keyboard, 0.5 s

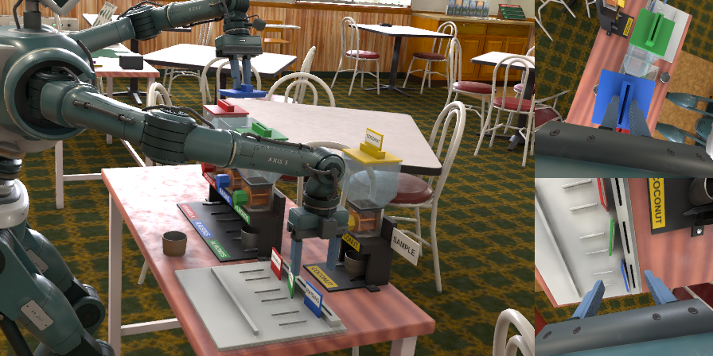R 138 566 1180, 0 100 0, 91 0 42, 70. L -38 303 1647, 18 93 -32, -87 0 -50, 18. Base. Camera 667, 3 31 95, 100 -8 0

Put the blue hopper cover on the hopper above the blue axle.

L> d7 f34 s56 i6 e6 j3 x9
